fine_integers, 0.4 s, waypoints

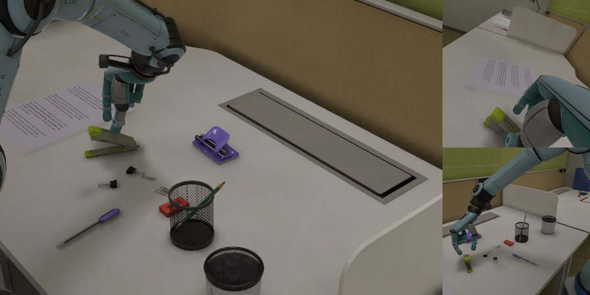R 331 595 831, -22 -12 -97, -48 88 0, 22, tips 18 28 148, 18 84 149, 7 51 88, -12 48 78, -26 46 70. Camera 678 -700 1609, -7 84 -54, 100 9 0
33136,59544,83078,7202,-28004,945,2150,1798,2818,14770,1834,8371,14943,708,5124,8843,-1162,4775,7848,-2567,4607,7050

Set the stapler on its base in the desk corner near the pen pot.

32835,59736,79906,5882,-28273,782,2093,1807,2803,14772,1817,8322,14937,696,5147,8878,-1166,4840,7792,-2542,4599,7050
